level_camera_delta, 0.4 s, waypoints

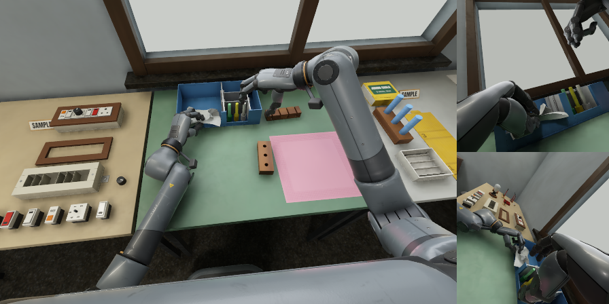R 80 411 444, -27 96 12, -88 -29 38, 64, tips 17 6 124, 27 87 125, 6 87 125, -13 40 67. L -99 537 497, 46 55 70, 6 76 -65, 0, tips 17 -39 122, 24 -56 124, 6 -56 124, -13 -42 59. Base. Camera 1363, 0 83 56, 100 0 0

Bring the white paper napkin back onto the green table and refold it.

R500500500t500500500i500500500m500500500r500500500 L501495495500500500499t500500500i500501499m500501500r500500501 B500500500
